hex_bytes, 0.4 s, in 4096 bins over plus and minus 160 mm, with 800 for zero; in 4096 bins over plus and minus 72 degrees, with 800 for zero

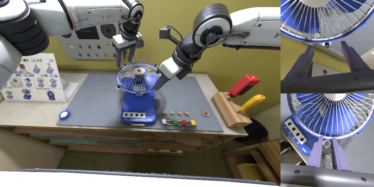R 80 297 302, -25 93 28, 74 0 67, 20. L -93 294 493, -26 92 28, -74 0 -67, 71. Camera 490, 0 76 65, 100 0 0

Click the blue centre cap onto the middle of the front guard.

7B681170F8057EB7F3D757EC859728800800800726
